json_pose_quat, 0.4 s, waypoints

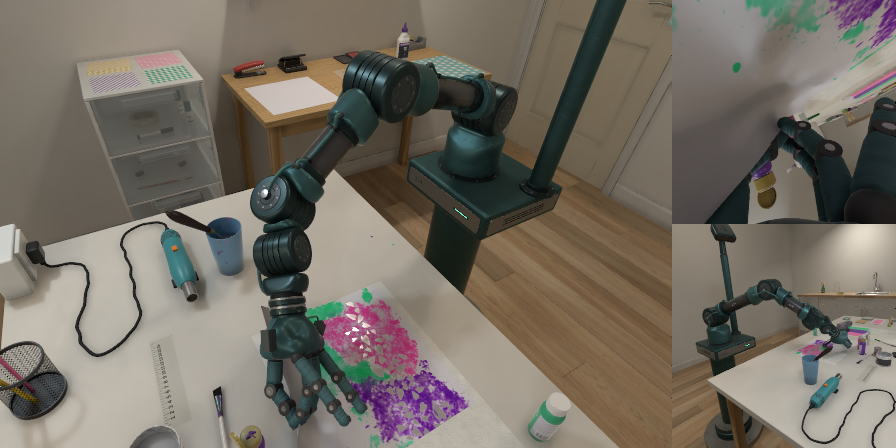R 759 417 51, 27 73 -62, -69 60 41, 0, tips 0 -6 144, 35 91 138, 12 1 147, -12 0 147, -35 94 136. Camera 860 700 667, -39 -67 -63, -87 49 2
{"arm": {"position": [0.759, 0.417, 0.051], "rotation": [0.275, -0.296, 0.851, 0.336], "gripper": 0.000, "thumb": [0.000, -0.006, 0.144], "index": [0.035, 0.091, 0.138], "middle": [0.012, 0.001, 0.147], "ring": [-0.012, 0.000, 0.147], "little": [-0.035, 0.094, 0.136]}}

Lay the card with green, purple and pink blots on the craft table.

{"arm": {"position": [0.754, 0.417, 0.059], "rotation": [0.281, -0.296, 0.847, 0.341], "thumb": [0.000, 0.010, 0.136], "index": [0.035, 0.089, 0.139], "middle": [0.012, -0.013, 0.140], "ring": [-0.012, -0.013, 0.140], "little": [-0.035, 0.087, 0.142]}}
